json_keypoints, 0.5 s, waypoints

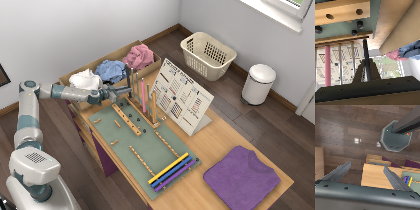R 332 -505 313, 0 0 -100, 0 100 0, 128. L 741 504 123, 94 -1 -35, 0 100 -1, 17. Base. Camera 143 -552 1442, 39 49 -78, 79 -62 0
{"right": {"points": [332.1, -504.8, 432.5, 331.8, -578.6, 312.4, 331.8, -430.6, 312.6]}, "left": {"points": [628.5, 504.7, 164.7, 741.1, 522.5, 122.8, 740.9, 485.5, 123.1]}, "base": [0.0, 0.0, 0.000]}

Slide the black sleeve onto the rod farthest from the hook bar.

{"right": {"points": [332.0, -504.9, 432.5, 331.7, -578.7, 312.4, 331.7, -430.7, 312.6]}, "left": {"points": [623.6, 504.3, 165.5, 736.2, 529.6, 123.6, 736.0, 477.6, 124.1]}, "base": [0.1, 0.0, 0.000]}
